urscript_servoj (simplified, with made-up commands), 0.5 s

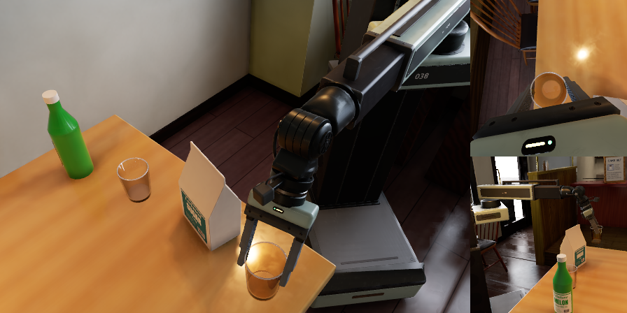R joints 46 154 5 -64 -13, 607 -555 152, 36 -26 -90, -57 -82 1, 71. Torso joints 779. Camera 943 -648 770, -71 8 -70, 11 99 0
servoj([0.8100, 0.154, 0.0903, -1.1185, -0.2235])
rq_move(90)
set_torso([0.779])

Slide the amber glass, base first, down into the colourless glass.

servoj([0.8091, 0.158, 0.0847, -1.1387, -0.2201])
rq_move(113)
set_torso([0.820])
